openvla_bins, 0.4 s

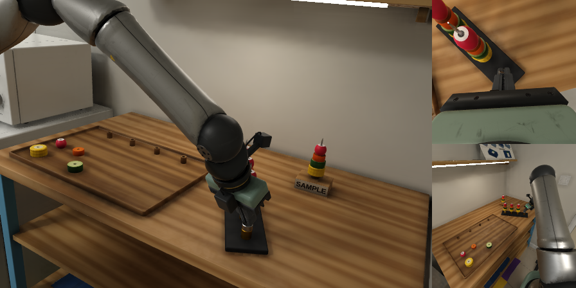R 65 146 736, 27 69 67, 73 30 -61, 3. Base. Camera 454, 8 -93 -36

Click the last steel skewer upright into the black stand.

128 128 128 128 128 129 116 128 128 128
